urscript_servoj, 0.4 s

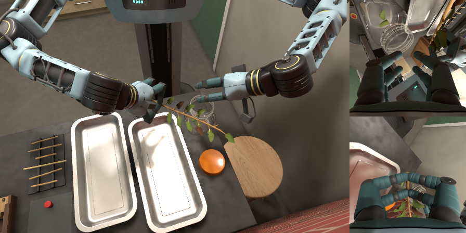R joints 76 29 -78 90 114 -85 -86, 406 -3 115, -43 44 -79, -67 43 60, 0, tips 19 -6 108, 19 6 108, -19 6 108, -19 -6 108. L joints 83 60 -86 100 -45 78 -37, 410 132 156, -34 -69 -64, 43 -72 55, 22, tips 19 19 131, 19 -19 131, -19 -18 131, -19 19 131. Torso joints 616. Base. Camera 771 31 635, -52 2 -86, 5 100 0
servoj([1.3240, 0.5127, -1.3529, 1.5732, 1.9929, -1.4850, -1.4967]) # right
rq_move(255) # right
set_thumb([0.019, -0.006, 0.108]) # right
set_index([0.019, 0.006, 0.108]) # right
set_middle([-0.019, 0.006, 0.108]) # right
set_ring([-0.019, -0.006, 0.108]) # right
servoj([1.4487, 1.0410, -1.4937, 1.7477, -0.7784, 1.3687, -0.6454]) # left
rq_move(206) # left
set_thumb([0.019, 0.019, 0.131]) # left
set_index([0.019, -0.019, 0.131]) # left
set_middle([-0.019, -0.018, 0.131]) # left
set_ring([-0.019, 0.019, 0.131]) # left
set_torso([0.616])
set_base([0.000, 0.000, 0.0000])

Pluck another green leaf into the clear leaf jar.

set_thumb([0.019, 0.007, 0.096]) # right
set_index([0.019, -0.013, 0.088]) # right
set_middle([-0.019, -0.013, 0.088]) # right
set_ring([-0.019, 0.013, 0.087]) # right
servoj([1.5452, 0.8528, -1.4667, 1.4672, -0.7675, 1.5368, -0.6504]) # left
rq_move(204) # left
set_middle([-0.019, -0.019, 0.131]) # left
